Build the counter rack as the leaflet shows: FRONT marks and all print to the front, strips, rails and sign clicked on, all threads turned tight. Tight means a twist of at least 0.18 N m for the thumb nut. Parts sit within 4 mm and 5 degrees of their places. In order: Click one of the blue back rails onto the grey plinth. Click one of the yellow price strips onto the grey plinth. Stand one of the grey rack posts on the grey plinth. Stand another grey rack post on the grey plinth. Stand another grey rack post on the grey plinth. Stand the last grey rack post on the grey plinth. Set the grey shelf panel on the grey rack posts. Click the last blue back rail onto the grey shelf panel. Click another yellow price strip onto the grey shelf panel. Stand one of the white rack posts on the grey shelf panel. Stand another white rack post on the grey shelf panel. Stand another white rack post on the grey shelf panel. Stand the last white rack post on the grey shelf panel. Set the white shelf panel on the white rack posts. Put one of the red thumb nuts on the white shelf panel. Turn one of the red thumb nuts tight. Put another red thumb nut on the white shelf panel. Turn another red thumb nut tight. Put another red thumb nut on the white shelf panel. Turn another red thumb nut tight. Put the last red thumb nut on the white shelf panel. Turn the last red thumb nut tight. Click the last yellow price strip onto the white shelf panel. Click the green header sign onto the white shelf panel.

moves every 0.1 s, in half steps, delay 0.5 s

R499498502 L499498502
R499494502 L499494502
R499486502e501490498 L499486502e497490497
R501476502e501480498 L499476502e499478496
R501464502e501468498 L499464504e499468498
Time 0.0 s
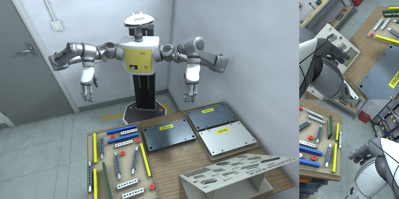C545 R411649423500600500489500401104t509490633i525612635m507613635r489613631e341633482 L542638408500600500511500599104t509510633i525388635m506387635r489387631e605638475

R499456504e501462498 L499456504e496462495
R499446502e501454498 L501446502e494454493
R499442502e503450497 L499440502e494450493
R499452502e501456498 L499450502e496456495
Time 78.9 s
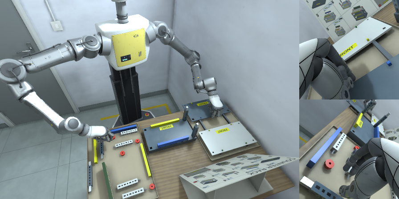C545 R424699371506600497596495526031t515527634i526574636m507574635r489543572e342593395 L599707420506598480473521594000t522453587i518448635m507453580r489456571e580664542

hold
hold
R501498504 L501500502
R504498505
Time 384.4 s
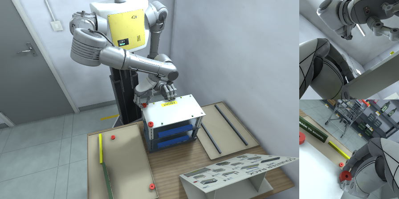C545 R486647395500600500407500462016t516536634i525570636m507567635r489547560e444557377 L521648403528510404498600509025t511498633i522458620m505457616r489458615e498670541

R502506501499568498500t503530487 Lr500503502
R505506503501570498500t503531487
R502506501502570499500t502531487 Lr500502499
R502506501500570500500t502530487e461516489 Lr500501497
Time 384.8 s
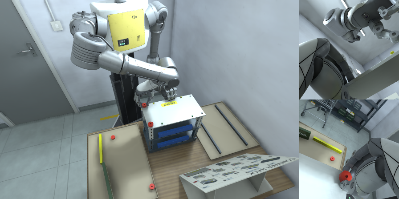C545 R486647395499600499400499497016t516536634i526570636m508567635r489547560e442561376 L522648403528510404497600509025t511498633i522458620m505457616r489458613e498670541

R503506503499564498500t502531487 Lr500499497
R503504503499542498500t502531487 Lr500498497
Rt502531487 Lr500499497
Rt502531487
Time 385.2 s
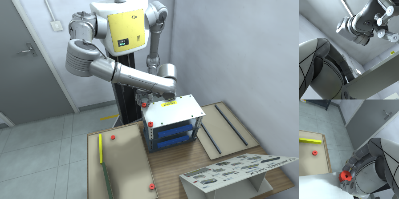C545 R486647395500600499410500545016t516536634i526570636m508567635r489547560e436566374 L522648403528510404498600509025t511498633i522458620m505457616r489459617e498670541

Rt502531487 Lr500501501
R503506503502504499500t502531487 Lr500501502
R497504503500518500500t502531487
R492504500499534498500t502531487 Lr500501501
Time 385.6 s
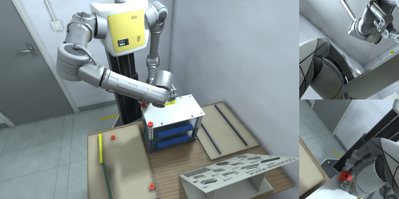C545 R486647395499600499436500577016t516536634i526570636m508567635r489547560e429568372 L521648403528510404498600509025t511498633i522458620m505457616r489458614e498670541

R492504500499558498500t502531486i497480493 Lr500501501
R494502500500572500500t502532486
R496502499500552500500t503532486i497481493 Lr500501500
R496502501502522499500t503533486 Lr500501499
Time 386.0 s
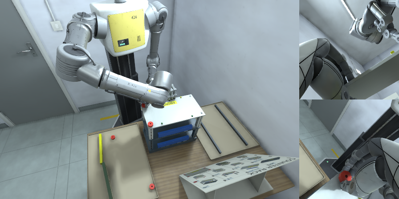C545 R486647395499600500437500578016t516536634i526569636m508567635r489547560e428568372 L522648403528510404497600509025t511498633i522458620m505457616r489458614e498670541

Rt503533486 Lr500501497
R501504502500502500500t503533486
R499504502500504500500t503533486 Lr500501496
R497502503500516500500t503533486 Lr500501498
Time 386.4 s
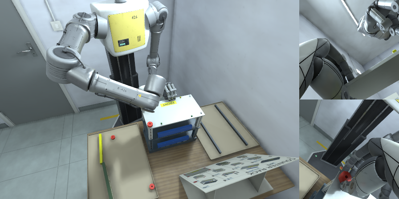C545 R485647394499600499469500595016t516535634i526568636m508566635r489547560e418569370 L522648403528510404497600509025t511498633i522458620m505457616r489459616e498670541

R496502501500534500500t503533486
R496504501500558500500t503533486 Lr500501501
R496502501500572500500t503533486 Lr500501503
R496502501500552500500t503533486i497482494
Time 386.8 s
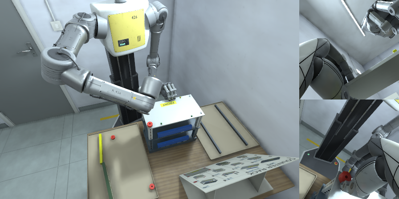C545 R485647394500600500478500597016t516535634i526568636m508566635r489547560e416570370 L522648403528510404497600509025t511498633i522458620m505457616r489459614e498670541

Rt503533486 Lr500501503
R499502502500506500500t503533486 Lr500500501
Rt503533486 Lr500500499
Rt503533486 Lr500500497
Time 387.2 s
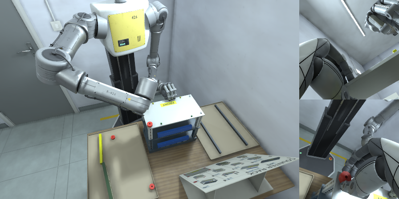C545 R485647394499600500500500600016t516535634i526568635m508566635r489547560e410570369 L522648403528510404497600509025t511498633i522458620m505457616r489459613e498670541

R496504501500506500500t503533486 Lr500499497
R496504501500514500500t503533486 Lr500499497
R497502503500524500500t503533486
R495504504500538500500t504533486 Lr500501500
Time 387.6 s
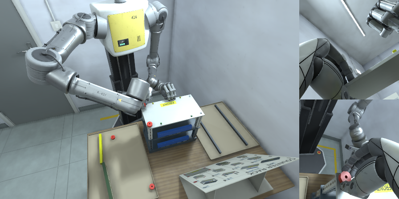C545 R485647394500600500522500598016t516535634i528568636m508566635r489547560e404570370 L522648403528510404497600509025t511498633i522458620m505457616r489459617e498670541

R494504502500538500500t504533486 Lr500501501
R495502504500524500500t504532486i494482493m498487494 Lr500501501
R495502504t504532486i494481493 Lr500501502
Rt504532486
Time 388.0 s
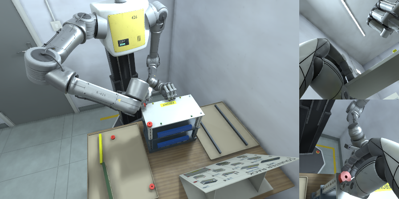C545 R485647394500600500526500597016t516535634i528568636m508566635r489547560e402570370 L522648403528510404497600509025t511498633i522458620m505457616r489458614e498670541

Rt504532486i495480492m500490495
R495502504500506500500t504532486 Lr500501499
R493502504500512500500t504532486i496479492 Lr500501498
R493502504501524502500t503531486 Lr500501497
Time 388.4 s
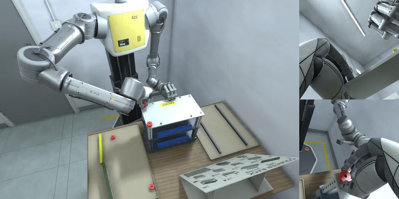C545 R485647394500600500545500589015t516536634i528568636m507564635r489547560e397569370 L522648403528510404497600509025t511498633i522458620m505457616r489458614e498670541

R493502504501538502500t503531486e472488504 Lr500501497
R493502506500538500500t503531487e476484505 Lr500501497
R493502506500522500500t503531487
Rt503531487i494478492 Lr501502499
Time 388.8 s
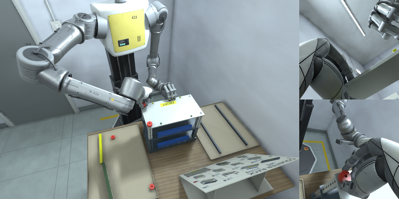C545 R485647394500600500546500589014t516536634i527569636m506563634r489547560e396569370 L522648403528510404497600509025t511498633i522458620m505457616r489459616e498670541

Rt503531487 Lr501502501
Rt503531486i493478491m500491496 Lr501502502
Rt503531486 Lr500502502
Rt503531486
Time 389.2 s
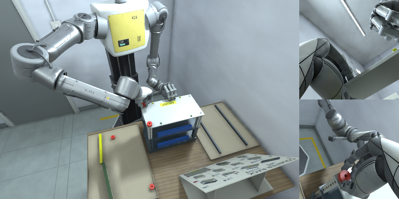C545 R485647394500600500563500578013t516536634i529569636m506562634r489547560e392566371 L522648403528510404497600509025t511498633i522458620m505457616r489458614e498670541

R493502506500510500500t503531486 Lr500502499
R493502506501518502500t503531487 Lr500502497
R493502506501530502500t503531487m501492496 Lr499501496
R493502506500540500500t503531487 Lr499500496
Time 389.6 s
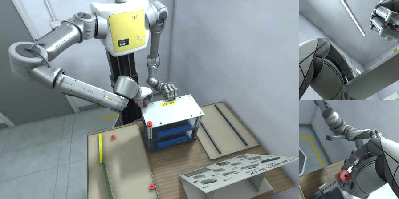C545 R485647394500600500565500576013t516536634i529569636m506562634r489547560e392566371 L522648403528510404498600509025t511498633i522458620m505457616r489458615e498670541

R493502506500534500500t503531487i495476491 Lr499500496
Rt503531486i495477491 Lr500501497
Rt503531486 Lr500501499
Rt503531487i495476491m500492497 Lr501501502
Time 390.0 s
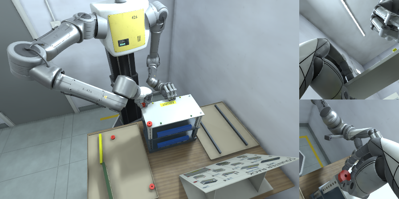C545 R484647394500600500569500572014t516536634i527570636m506562634r489547560e391565371 L522648403528510404498600509025t511498633i522458620m505457616r489459616e498670541

Rt503531487 Lr501503502
Rt502522492i496483494m500495498 Lr501503502
R493500506t500507498i499495499m500498499 Lr501503502
Rt500499500i500501500m500501500 Lr500503500
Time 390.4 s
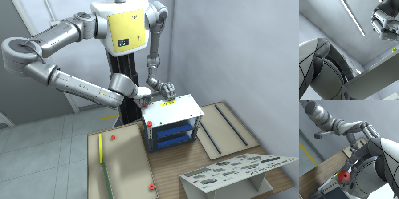C545 R484647394500600500581500558014t516536634i527570636m507563634r489547560e388562372 L522648403528510404497600509025t511498633i522458620m505456616r488458612e498670541

R495498506 Lr500502498
R495496506i499501500 Lr500501496
R497494505t500500499m500500499 Lr500499497
R497494505t500498499i500503499m500502499 Lr500498497
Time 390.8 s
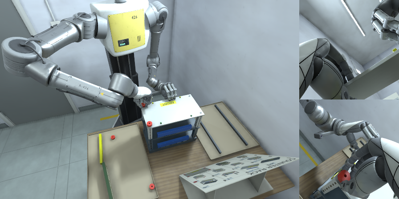C545 R484647394500600500581500558015t516536634i527570636m507563634r489547560e388562372 L522648403528510404498600509025t511498633i522458620m505457616r489459616e498670541

Rt499493500i499505499m500508499r500498504 Lr500499497
Rt499491500i499507499m500511500r500497507 Lr500500498
Rt499494501i499503500m501510500r500497507 Lr500501501
Ri500499500r500499506
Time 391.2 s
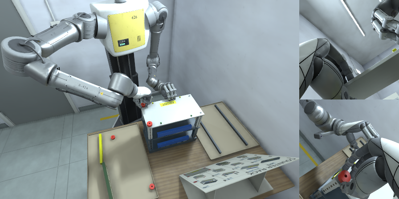C545 R484647394500600500582500557019t516534634i527573636m507565635r489547560e388562372 L522648403528510404498600509025t511498633i522458620m505457616r489459616e498670541

R501496504i500496500m500500501r500500504
R501482504m500498501r500500503 L501496504
R501464504r500500502 L499492511r500501501
R501446504m500498500 L494492523
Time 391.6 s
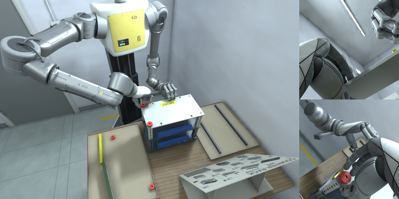C545 R484646394500600500582500557032t515528634i526578635m507573634r489544564e387561372 L522648403528510404497600509025t511498633i522458620m505457616r489457613e498670541

R501434504 L491494538t500499500
R501432504 L485496556t500498500
R501442504 L484498565499504498500t501496500
R501466504 L487500562499518496500t501496500
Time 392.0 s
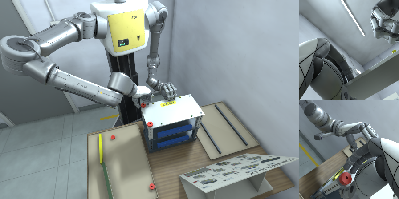C545 R483645394500600500582500557035t514525634i526576635m507577635r489543570e387560372 L522648403528510404497600509025t511498633i522458620m505457616r489458614e498670541

L493502552500530494500
L497506547500536494500t500498500
L495510545502536493500
L493516548503536491500
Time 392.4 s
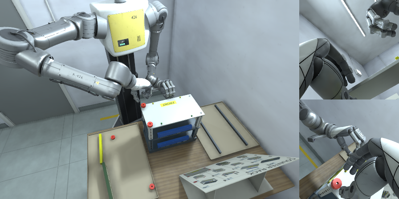C545 R484633394500600500582500557034t514525634i526576635m507575635r489543571e385553374 L519647410528510404497600509023t511497634i522458620m505457616r489459615e496669548

L491522553507534489500
L489536555512532492500
L487552556519526494500
L488568550524512497500
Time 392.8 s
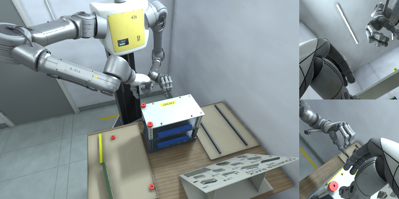C545 R484628394500600500582500557034t514525634i526576635m507575635r489543571e384551374 L516647421511510401503599510019t512493634i522458620m505457616r489459615e513666561

L488574543528498502500
L489568533529488506500
L491556526525482507500
L495540525519482507500
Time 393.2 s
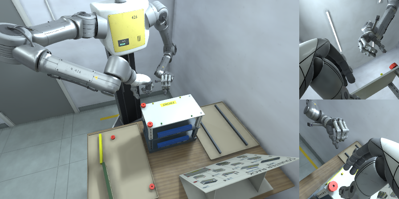C545 R484628394500600500582500557034t514525634i526576635m507575635r489543571e384551374 L514653432488516402512598514018t512492634i522458620m505457616r489459615e538657569

L497526524512488505500
L500512515505494503500
L502502506
hold
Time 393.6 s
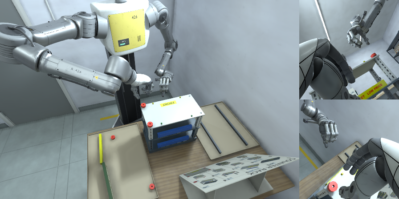C545 R484628394500600500582500557034t514525634i526576635m507575635r489543571e384551374 L512668441486534407511594532019t512492634i522458620m505457616r489459615e536653579

hold
B500501502
B502509511
B504523528
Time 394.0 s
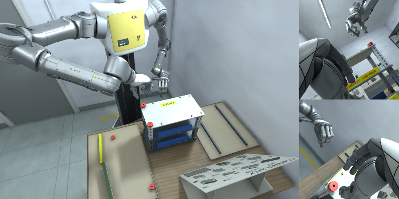C545 R483628394500600500582500557034t514525634i526576635m507575635r489543571e384552374 L511675445493542409504591542019t512492634i522458620m505457616r489459615e524653584

B506537546
B506546558
B507550563
B507549560
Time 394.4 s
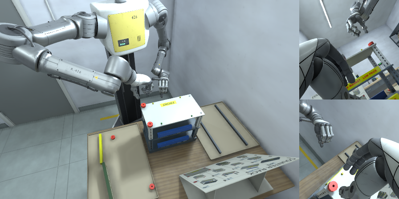C545 R484629394500600500582500557034t514525634i526576635m507575635r489543571e385552374 L511675445493542409504591542019t512492634i522458620m505457616r489459615e524653584

B506541551
B504528536
B502513518
hold
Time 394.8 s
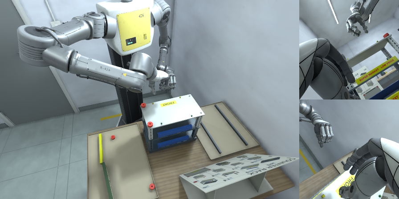C545 R510629404500600500575500566034t514525634i526575635m507575635r489543571e415551373 L531675458504542409499591542019t512492634i522458620m505457616r489459615e528653598

hold
hold
hold
hold
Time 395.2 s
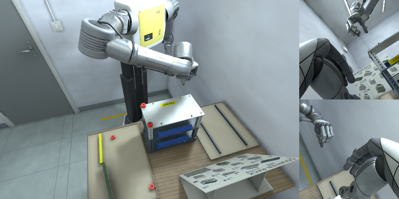C545 R544628424499600499564501577034t514525634i526575635m507575635r489543571e451551377 L556675480517542411492591541019t512492634i522458620m505457616r489459615e530653616

hold
hold
hold
hold
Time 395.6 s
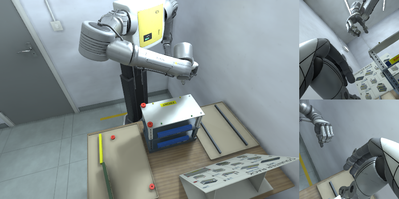C545 R542629422500600500564500577034t514525634i526575635m507575635r489543571e453552377 L555675479518542411492591541019t512492634i522458620m505457616r489459615e530653617

hold
R493500492499494498500
R487500477497486497500
R479502458494478495500
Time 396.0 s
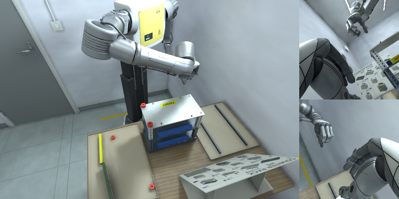C545 R544628424500600500563500577034t514525634i526575635m507575635r489543571e453551377 L556675480518542411492591541019t512492634i522458620m505457616r489459615e530653617

R471506444494472495500
R467508437494466493500
R465508433492464494500
R467508432493462496500
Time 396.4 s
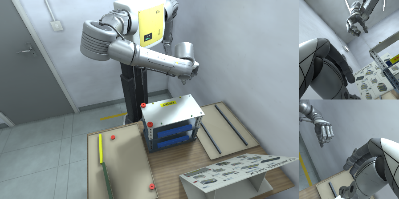C545 R543629422500600500562500578034t514525634i526575635m507575635r489543571e452552377 L556675480518542411492591541019t512492634i522458620m505457616r489459615e530653617

R469508436491462497500
R469508438491462497500
R469508438491464498500
R470510440489464499500
